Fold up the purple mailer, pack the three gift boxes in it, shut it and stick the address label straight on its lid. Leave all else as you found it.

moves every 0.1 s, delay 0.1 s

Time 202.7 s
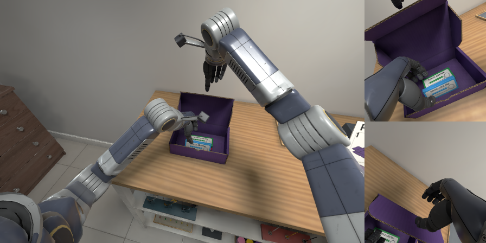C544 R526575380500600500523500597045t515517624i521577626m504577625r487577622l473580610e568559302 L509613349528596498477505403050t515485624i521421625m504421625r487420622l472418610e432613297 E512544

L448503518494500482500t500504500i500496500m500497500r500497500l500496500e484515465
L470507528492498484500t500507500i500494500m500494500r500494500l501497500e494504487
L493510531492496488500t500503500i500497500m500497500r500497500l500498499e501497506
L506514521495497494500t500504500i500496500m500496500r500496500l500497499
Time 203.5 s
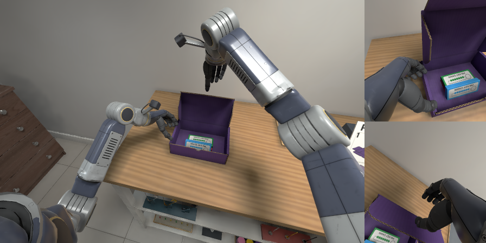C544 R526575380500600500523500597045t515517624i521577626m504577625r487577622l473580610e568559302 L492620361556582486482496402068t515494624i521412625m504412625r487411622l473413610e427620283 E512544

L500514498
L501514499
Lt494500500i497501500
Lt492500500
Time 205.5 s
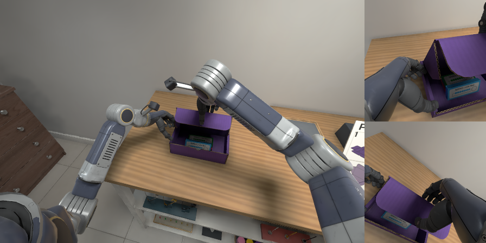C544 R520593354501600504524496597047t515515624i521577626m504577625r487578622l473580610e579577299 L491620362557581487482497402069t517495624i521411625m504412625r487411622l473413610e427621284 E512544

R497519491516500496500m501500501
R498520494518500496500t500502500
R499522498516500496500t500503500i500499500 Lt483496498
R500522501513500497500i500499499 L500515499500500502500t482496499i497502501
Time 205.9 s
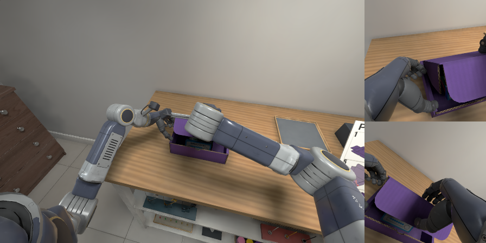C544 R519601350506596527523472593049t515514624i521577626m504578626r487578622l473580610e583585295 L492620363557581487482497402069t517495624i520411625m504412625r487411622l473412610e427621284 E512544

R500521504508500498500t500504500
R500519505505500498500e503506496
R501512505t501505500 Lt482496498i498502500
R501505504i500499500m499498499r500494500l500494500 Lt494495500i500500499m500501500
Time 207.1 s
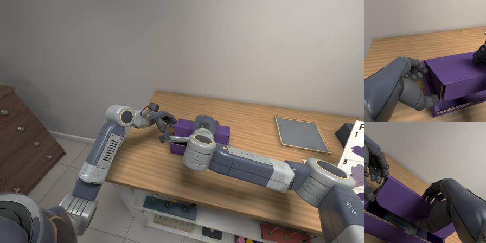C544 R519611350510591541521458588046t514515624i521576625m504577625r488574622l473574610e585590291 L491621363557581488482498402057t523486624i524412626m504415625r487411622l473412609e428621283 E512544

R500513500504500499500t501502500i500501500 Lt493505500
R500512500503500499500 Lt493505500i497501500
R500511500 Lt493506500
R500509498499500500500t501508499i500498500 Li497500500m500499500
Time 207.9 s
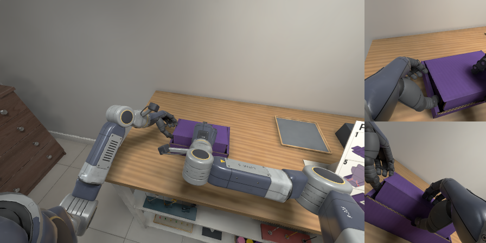C544 R519616346510589544520455587045t515518624i521577625m505579626r487574622l473574610e585594289 L491621363557581489482499402060t523487624i524413625m504412625r487411622l473412609e428621283 E512544

R498509492t500496501i500500501m499498500r500503500l500502500 L498500498
R499513494498501500500t499494501i500502501m499499500r500504500l500506500 L492490498499502503500i498499500
R499512497498501500500i500503500 L486483499503505504500i498501500m500501500r500501500l499499500
R500506498t500498500i500501500 L489486499t498500500i500502500m500502500r500502500l499500500
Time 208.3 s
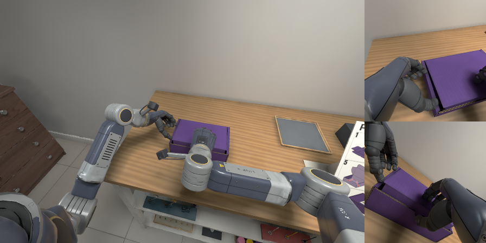C544 R517620342509591541521458588043t515519624i521576626m504577626r487576622l473576610e584595288 L489620362556582487481497402065t517492624i521412625m504412625r487411622l473411609e427620283 E512544

Ll499498499
L500499498500501501500i500502500m500502500r500502500l500499499
Ll500501500
hold
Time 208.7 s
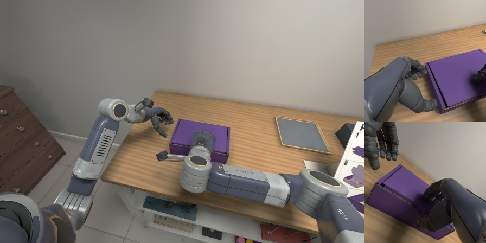C544 R518621342510591540521459589046t515517624i521577626m504577625r487577622l473579610e584596287 L487616362553584487477500403063t515492624i521414625m504414625r487413622l472411609e425618285 E512544

R500501498 L498497499501501500500
R501503497 L494492499503503502500
R501506497498499501500 L488488500505505504500t500497500i500501500r500503500l500503500
R501509498497500501500m501498499 L483484500506508505500t500488500i500505500m500503500
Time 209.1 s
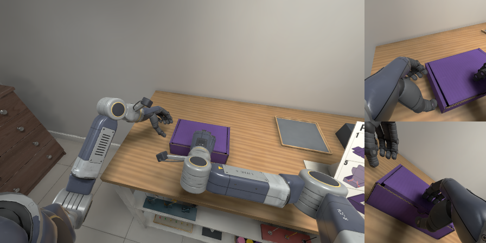C544 R518622341510591540521459589046t515517624i521577626m504578626r487577622l473579610e584596287 L485615362551585488475501403063t515492624i521415625m504414625r487414622l472412609e424618285 E512544

R501508499497500501500 L482484499507509505500t500498500i500501500m500501500r500504500l500503500
R500504499 L484486498506508505500t500488499i500507500m500504500l500502500
L489491498504506504500t500502500i500501500
Ri500499499m500497500 L495496500i500501500
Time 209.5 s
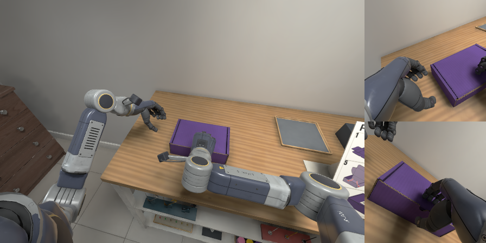C544 R518624341509593537521462590046t515517624i521578626m504579625r487577622l473579610e585598286 L477609362543590490463508407053t515485624i521418625m504416625r487418622l472416609e420614288 E512544

hold
R500503499
Rm500496501
E493500
E472498
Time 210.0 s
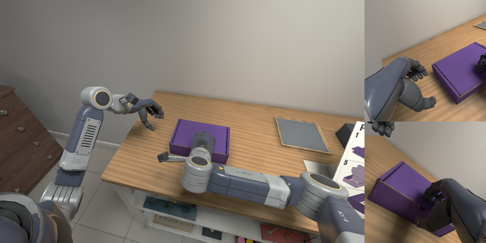C544 R518624341509592537521462590046t515517624i521577625m504579625r487577622l473579610e585598286 L476608362542590490461508408053t515487624i521419625m504419625r487418622l472417609e419613288 E512544

E444495
Rm500495500 E423493
E423493
E444495
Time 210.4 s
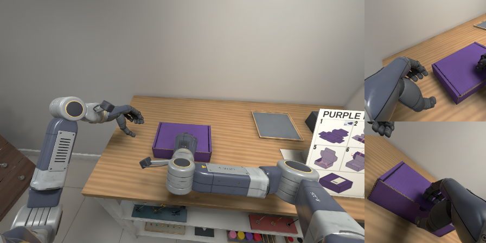C543 R496624342502592538504462592046t515517624i521577625m504578625r487577622l473579610e572598300 L451608354543590498479508403053t515487624i521419625m504419625r487418622l472417609e409613271 E501543

R501504499499500500500
hold
Rm500495500
hold
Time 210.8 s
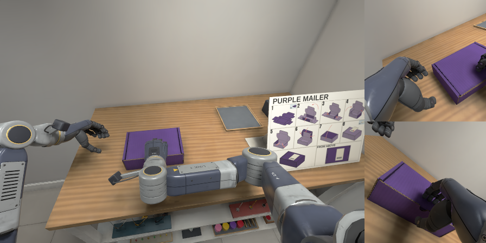C542 R474625338494592538486461591046t515517624i521577625m504578625r487577622l473579610e557598312 L428609342543590507498508400053t515487624i521419625m504419625r487418622l472417609e403614252 E490542

Rm501494500
hold
R501503499 L502499499
R501498498 L510497501499500499500
R501491496m500494500 L521494503498499497500
R501483495 L533493505497498496500
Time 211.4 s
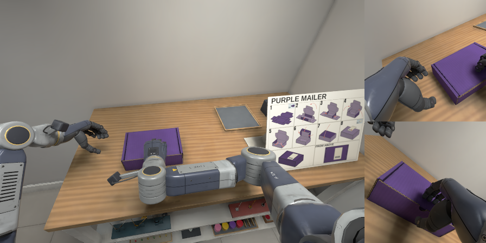C542 R474624338494592538486462591045t515517624i521577625m505576626r487577622l473579610e557598312 L429608342543590506498508400053t515487624i521419625m504419625r487418622l472417609e403614253 E490542

R502477495m499502500e496490506 L542494506496497495500
R512474500499500500500m499504500e506488506 L549496507495497494500e508496519
R524473509m500505500e519489504 L554497508494497493500t500499500i500501500m500501500r500501500l500501500e510495522
R535473516498501499500m500503500e530489502 L556497509494497493500e514495524
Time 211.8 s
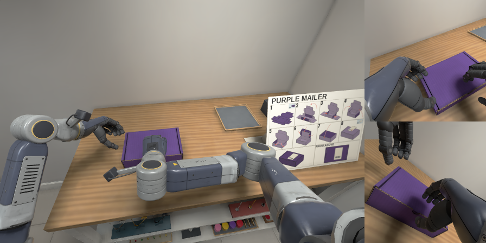C542 R476615337494593537486463592044t515517624i521577625m504574625r487577622l473579610e557595314 L446606345550587503502502400053t515487624i521419625m504419625r487418622l472417609e406613259 E490542

R542472519497501498500e536488499 L557497509494496493500e516495525
R545471521498501498500e540488496 L556497509494496492500e518495524
R546471522498501499500e541488493 L555498508494496492500i500501500m500501500r500501500e520495524
R546470522498501499500e540488490 L555498508493495491500e523494524
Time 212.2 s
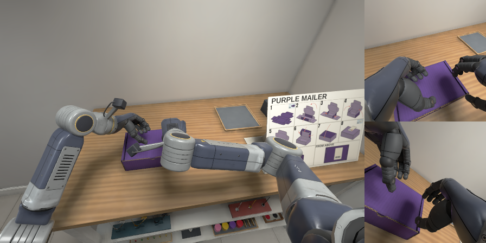C542 R493603345497594534486466593045t515517624i521577625m504577625r487577622l473579610e572590314 L471605349559581497507491401051t515486624i521420625m504420625r487419622l472418609e412610270 E490542

R547470522m500499500e538489488 L555498508492495490500e525494523
R547471522e536490485 L554499509490494488500e527495521
R547471521e534492483 L554499509489493486500t500499500m500501500r500501500l500501500e528496518
R547471521501500501500e531493481 L552501508488493485500
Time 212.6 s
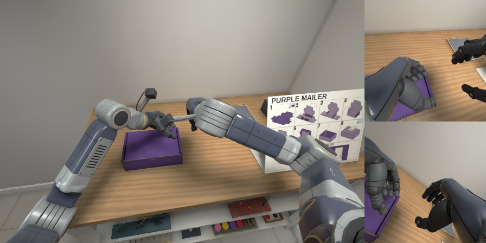C542 R513591355498595532487468594045t515517624i521577625m504577625r487577622l473579610e589585308 L495604353571570492512477403050t515486624i521421625m504420625r488420622l472418609e422608280 E490542

R546472521502499501500e528494480 L548504507487492484500
R546472521504499502500e526498478 L540507505488492485500
R547472521506499503500e523501477 L530509503490493487500
R547472521507498503500e519503478 L516506501494496492500
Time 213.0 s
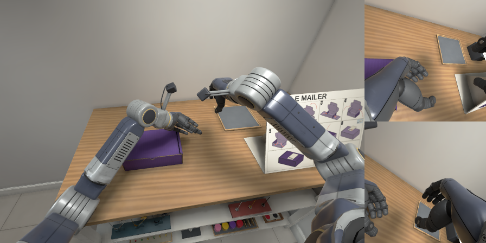C542 R534578365496594534486465593045t515517624i521577625m504576625r487577622l473579610e601582299 L517605356586550489515456411049t515485624i521421625m504421625r488421622l472419609e434607285 E490542

R547472520507497504500e516504479 L505503499
R546473520509497505500e513507480
R547473520511497506500l500499500e510509481
R548474520513496507500
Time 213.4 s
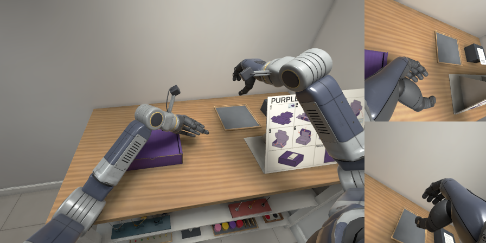C542 R554566375488589544485455588045t515517624i521577625m504576625r487577622l473579610e609583290 L522606357589544490515450415049t515485624i521421625m504421625r488421622l472419609e436609284 E490542

R548474520514495507500 L499499499
R547475519515495508500
R546476519516495508500
R542479517516495508500
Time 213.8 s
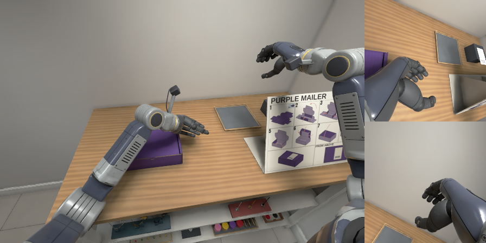C542 R575554385475577559485437576045t515517624i521577625m504576625r487577622l473579610e610588285 L522607357589544490515450414049t515485624i521421625m504421625r488421622l472419609e436609284 E490542

R536483515514495507500e494505505
R528487511511497506500e495502506
R520490508509498504500e495501507
R511494504506498502500
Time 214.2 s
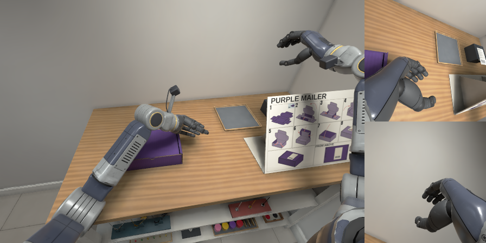C542 R591546393463560571489421561045t515517624i521577625m504576625r487577622l473579610e608590286 L522607357589544490515450414049t515485624i521421625m504421625r488421622l472419609e436609284 E490542

hold
hold
hold
hold
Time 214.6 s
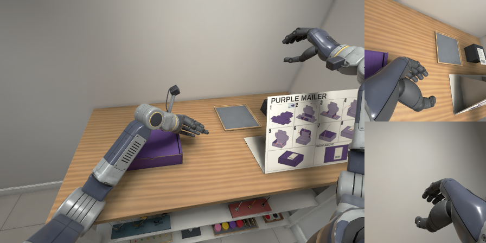C542 R594545394460555573489418556045t515517624i521577625m504576625r487577622l473579610e607590287 L522606357589544490515450414049t515485624i521421625m504421625r488421622l472419609e436609284 E490542

hold
hold
R498498497 L498499499
hold
hold
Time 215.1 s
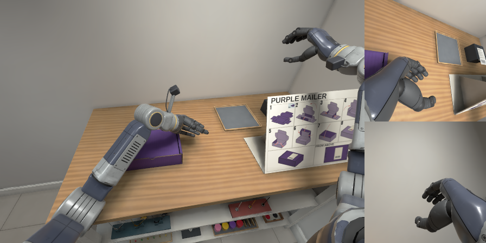C542 R594545394460555573489418556045t515517624i521577625m504576625r487577622l473579610e607591287 L521606357589544490515450414049t515485624i521421625m504421625r488421622l472419609e436609284 E490542

hold
B500499500
B497493500
B493481499
L502499498500500500500 B488468498
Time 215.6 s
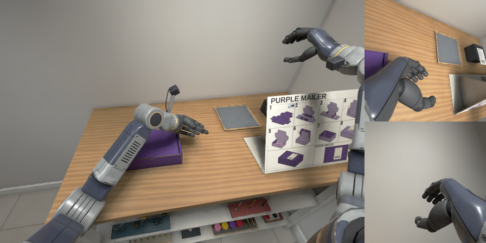C542 R594544394460556573489418556045t515517624i521577625m504576625r487577622l473579610e608591287 L522606357589543490515450415049t515485624i521421625m504421625r488421622l472419609e437609284 E490542

R506500497 B484458497
R506501498500500501500 B482451497
B481448497
B481449498
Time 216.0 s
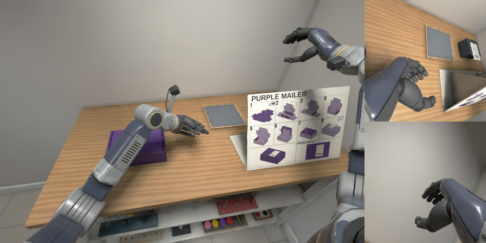C542 R594544393460555573490418556045t515517624i521577625m504576625r487577622l473579610e608591287 L522606357589544490514450415049t515485624i521421625m504421625r488421622l472419609e436609284 E490542

B483455498
B487464498
B491476498
B496489499
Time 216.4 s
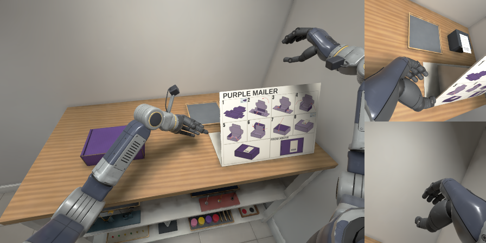C542 R593545394460555573490418556045t515517624i521577625m504576625r487577622l473579610e606591288 L521606357589544490515450415049t515485624i521421625m504421625r488421622l472419609e435609284 E490542

hold
hold
hold
hold
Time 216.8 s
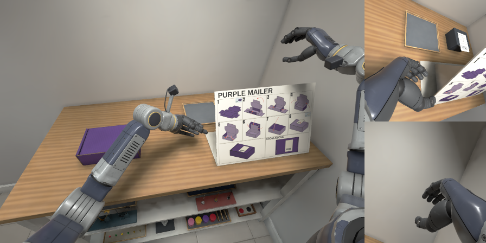C542 R593544394460556573489418556045t515517624i521577625m504576625r487577622l473579610e607591287 L521606357590543490515450415049t515485624i521421625m504421625r488421622l472419609e436609284 E490542

hold
R501499498
hold
hold
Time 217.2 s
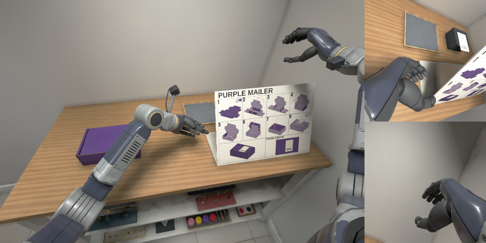C542 R594545394460555573490418556045t515517624i521577625m504576625r487577622l473579610e607591287 L521606357589544490515450415049t515485624i521421625m504421625r488421622l472419609e436609284 E490542

R499499499i500500501
R500499498t500495501i499506502m500493497r500496499
Rt500485502i497517502m501475482r501479490l501489498
Rt500476500i495522500m501471466r502465470l504471487
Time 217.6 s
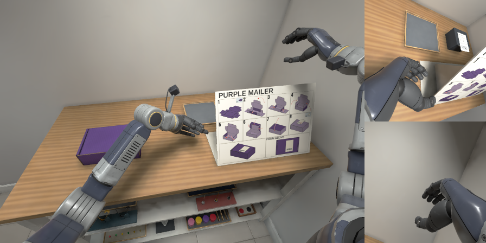C542 R594545394460555573490418556046t515516625i521578626m504575625r487576622l473579610e607591287 L521606357589544490515450415049t515485624i521421625m504421625r488421622l472419609e436609284 E490542

Rt500477498i495521497m502477455r503469452l506462466
Rt500485497m501490470r502484460l505473454
Rm501497484r501497476l502489468
Rm500500495r500500491l500499486
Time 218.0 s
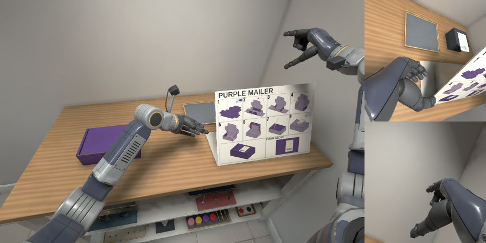C542 R594545394460555573490418556068t515490624i516603624m506544580r490539576l479539577e607591287 L521606357589544490515450415049t515485624i521421625m504421625r488421622l472419609e436609284 E490542

Ri500501500r500501496l501500498
Rr500500498l501500498 L503499499t500498500i500501500r500501500l500501500
Rr500501499 L512499500t500493500i500504500m500502500
Rr500500499l500500498 L520499500t500499500i500501500m500501500r500502500l500502500
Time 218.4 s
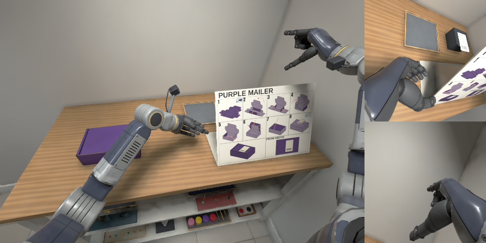C542 R594545394460555573490418556072t515488623i515605624m506544575r490540567l479538563e607591287 L522606357589544490515450415049t515485624i521421625m504421625r488421622l472419609e436609284 E490542

L523500500t500493500i500504500m500503500
L523500501t500501500i500501500m500501500r500502500
Rl500501499 L522499501500499500500m500501500
L520499500m500501500l500501500
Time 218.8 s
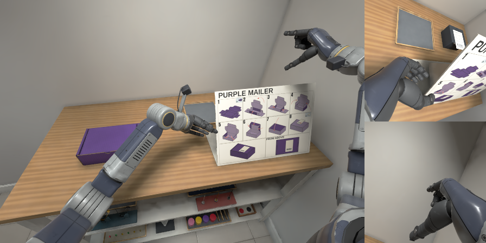C542 R594545394460555573490418556071t515488623i515604624m506544575r490540566l479538561e607591287 L532606358589544490514450415040t515480624i521424625m504424625r488423622l472421609e442606287 E490542

L518499500
Rl500500499 L513499500
L506499499
hold
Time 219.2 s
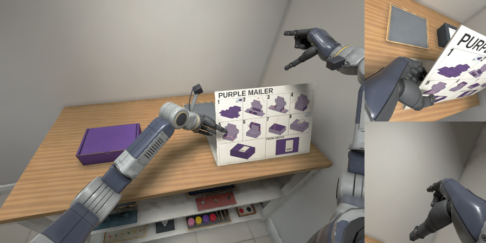C542 R594545394460555573490418556071t515488623i515604624m506544575r490540566l479539560e607591287 L540606359589544490515450415043t515482624i521424625m504425625r488423622l472421609e447604289 E490542

hold
Lt500499500i500502500m500501500r500505500l500505500
Lt500495500i500503500
Lt500499500i500502500m500501500r500502500l500501500
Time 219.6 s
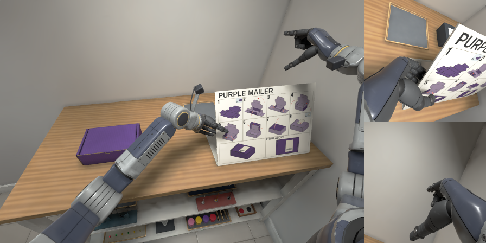C542 R594545394460555573490418556071t515488623i515604624m506544575r490540566l479539560e607591287 L540606359589544490515450415042t515482624i521425625m504425625r488426622l472424609e447604289 E490542

Lt500497500i500502500m500501500r500501500l500501500
Lt500490498i500506499m500504499
Lt500499500i500501500m500500501
Lt500493499i500504499m500502500
Lt500504501i500498500
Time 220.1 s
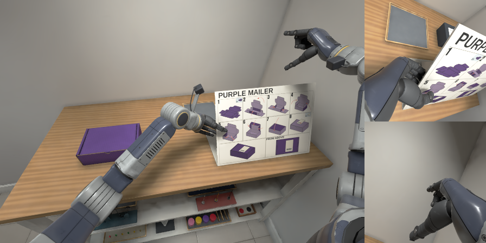C542 R594545394460555573490418556071t515488623i515604624m506544575r490540566l479539560e607591287 L540606359589544490515450415030t515474623i521430625m504428625r488428622l472426609e447604289 E490542

Lt500498501i500503500m500505500r500504500l501504500
Lt500500501m500505500
Lt500498500i500501500m499500500
Li500500501m500501500l500501500
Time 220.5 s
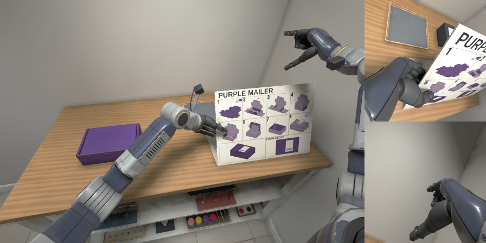C542 R594545394460555573490418556071t515488623i515604624m506544575r490540566l479539560e607591287 L540606359589544490515450415027t515474625i521432625m504432625r488431622l473429609e447604289 E490542

Lt500495500i500504500m500505500r500505500l500505500
Lt500496500m500505500
Li500505500m500505500l500504500
Lt500495499i500503500m500501500
Lt499500500i500501500m500501500
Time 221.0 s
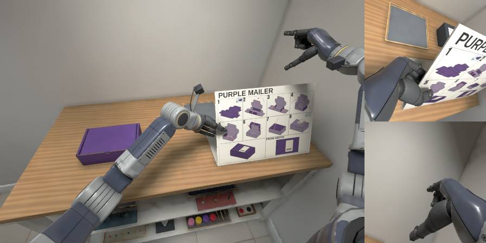C542 R594545394460555573490418556071t515488623i515604624m506544575r490540566l479539560e607591287 L540606359589544490515450415019t515470624i521436625m504436625r488436622l473434609e447604289 E490542

Lt500496499i500503499m500502499
Lt500501500i500502500m500502500r500502500l500502500
Lt500499500i500501500m500501500r500504500l500504500
Lt501492498i500504499m500502500r500504500
Lt500501500i500501500m500501500r500502500
Lt500499500i500501500r500501500
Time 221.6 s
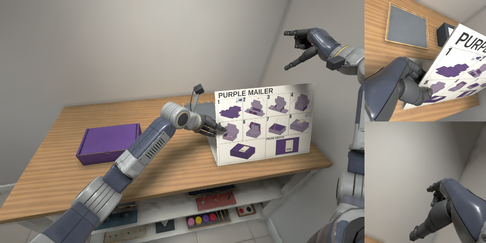C542 R594545394460555573490418556071t515488623i515604624m506544575r490540566l479539560e607591287 L540606359589544490515450415012t515466624i521439625m504438625r488440622l473438609e447604289 E490542

Lt500494498i500503499m500502499
Lt500501501i500499500m500500501
Lt500496499i500502499m500502499
Lt501491497i500505499m500503499
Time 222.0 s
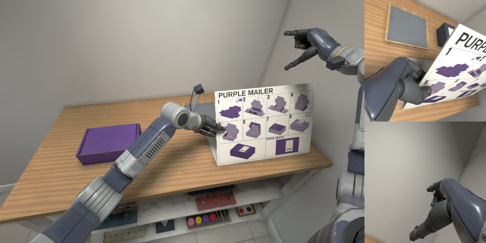C542 R594545394460555573490418556071t515488623i515604624m506544575r490540566l479539560e607591287 L540606359589544490515450415006t516462623i521442624m504440625r488441622l473439609e447604289 E490542

Lt502484494i499509497m500505498
Lt501487495r500505500l500505500
Li500507498m500503499
hold
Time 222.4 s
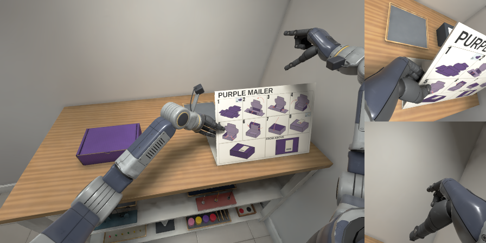C542 R594545394460555573490418556071t515488623i515604624m506544575r490540566l479539560e607591287 L540606359589544490515450415000t516458621i520444624m504443624r488442622l472439609e447604289 E490542

Li500508497r500503499l500502500
Lt501489496i499508497m501503499r500504498l500502500
hold
L495499498r500503499
L486499497t501488495
L477499495e484506495
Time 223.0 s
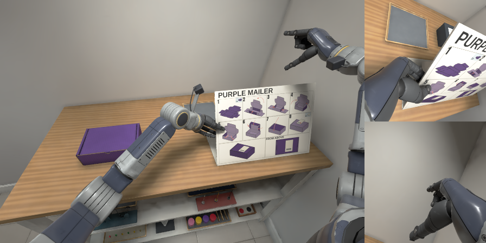C542 R594545394460555573490418556071t515488623i515604624m506544575r490540566l479539560e607591287 L539606358589544490515450415000t516458622i521445624m505444624r487444622l472445609e447604289 E490542

L471499494r501503499e481507493
L468499493e481509490
L467500493e482509489
L467500494
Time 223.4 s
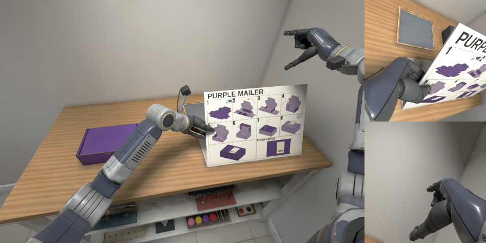C542 R594544394460555573490418556071t515488623i515604624m506544575r490540566l479539560e607591287 L528606356590544491515450415000t516458622i521445624m505444624r487444622l472445609e440608286 E490542

L467499493
L467499493
L467499494
L467500493i500508497
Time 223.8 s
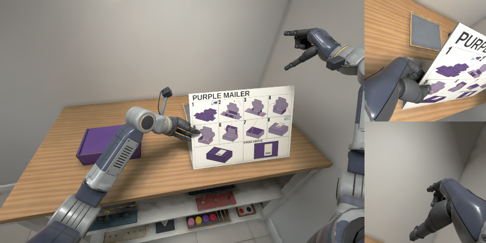C542 R594545394460555573490418556071t515488623i515604624m506544575r490540566l479539560e607591287 L514606354589544491516450415000t516458622i521445624m505444624r488444622l472445609e432612280 E490542

L468500493
L468499493e485504489
L467499494
L466499494
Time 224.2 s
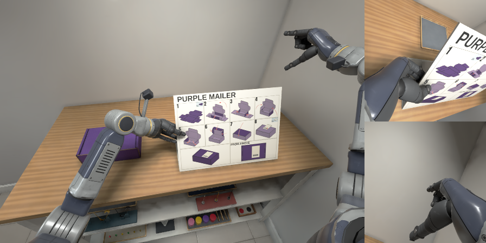C542 R594545394460555573490418556071t515488623i515604624m506544575r490540566l479539560e607591287 L500606351589544491515450415000t516458622i521445624m505444624r488444622l472445609e427615275 E490542

L467499493
L468499493
L468500494
L469499494
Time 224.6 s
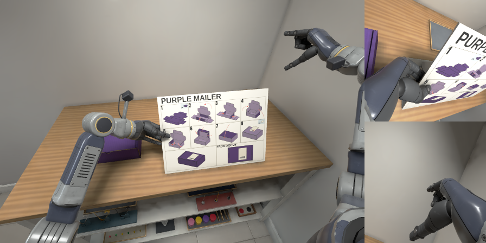C542 R594545394460555573490418556071t515488623i515604624m506544575r490540566l479539560e607591287 L486606349589544491515450415000t516458622i521445624m505444624r488444622l472445609e422617270 E490542

L472499494
L479499495
L489499497
hold
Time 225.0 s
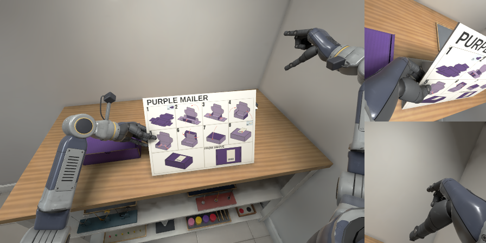C542 R594545394460555573490418556071t515488623i515604624m506544575r490540566l479539560e607591287 L475606347589544491515450415000t516458622i521445624m505444624r488444622l472445609e419618266 E490542

hold
hold
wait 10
R499511500t500503501i500498500
R499524501t500507501i500496501
